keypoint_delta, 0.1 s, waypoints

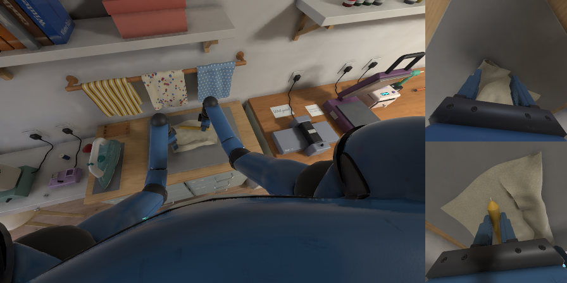R -57 752 509, -20 98 1, -9 -1 -100, 21. L -240 744 388, 0 100 0, -69 0 72, 62. Base. Camera 1663, 0 88 48, 100 0 0

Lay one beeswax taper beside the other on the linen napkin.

R497501494493499489503499498 L501501498507501511493501488 B500500500
